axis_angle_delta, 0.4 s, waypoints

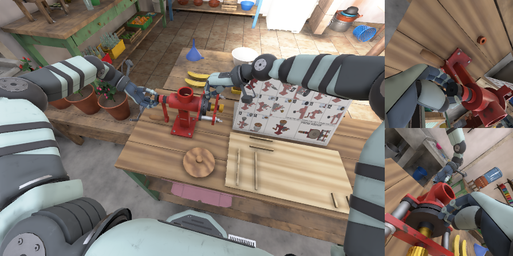R 544 49 220, 5 25 -97, 16 95 26, 0, tips 13 47 101, 22 40 103, 4 37 101, -8 34 51. L 538 267 172, 1 -100 0, 8 0 100, 25, tips 13 -24 104, 17 -61 105, 3 -60 105, -10 -55 102. Base. Camera 124 18 609, 56 13 -82, 23 -97 0

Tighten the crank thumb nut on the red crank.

right position: 0.0 0.0 -0.8; rotation: -0.82 0.57 -0.04 0.6; gripper: 0.0; thumb: -0.5 -0.6 0.2; index: 0.3 0.4 0.2; middle: -0.1 0.4 0.3; ring: 0.0 0.0 0.0
left position: 0.1 0.0 -0.2; rotation: 0.02 -1.00 0.00 6.1; gripper: 0.8; thumb: 0.3 -2.9 -1.3; index: 0.0 1.9 -0.6; middle: 0.0 1.1 -0.4; ring: 0.0 0.0 0.0
base: 0.0 0.0 0.0
